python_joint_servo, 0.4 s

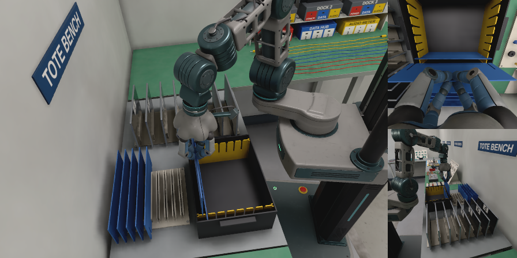R joints 19 -74 8 104 6 65 -9, 440 234 221, 6 1 -100, 52 85 4, 5, tips 0 -12 156, 12 0 157, 0 12 157, -12 0 156. Torso joints 591. Base. Camera 347 710 795, 13 -70 -70, -99 -12 -7
arm.servo_j([0.328, -1.292, 0.142, 1.816, 0.103, 1.134, -0.154])
arm.gripper.move(0.005)
arm.move_thumb(0.000, -0.012, 0.156)
arm.move_index(0.012, 0.000, 0.157)
arm.move_middle(0.000, 0.012, 0.157)
arm.move_ring(-0.012, 0.000, 0.156)
torso.move(0.591)
base.move(0.000, 0.000, 0.000)

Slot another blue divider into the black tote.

arm.servo_j([0.338, -1.362, 0.075, 1.914, 0.070, 1.123, -0.061])
arm.gripper.move(0.000)
arm.move_thumb(0.000, -0.005, 0.152)
arm.move_index(-0.002, 0.000, 0.149)
arm.move_middle(0.000, -0.002, 0.149)
arm.move_ring(0.000, 0.000, 0.149)
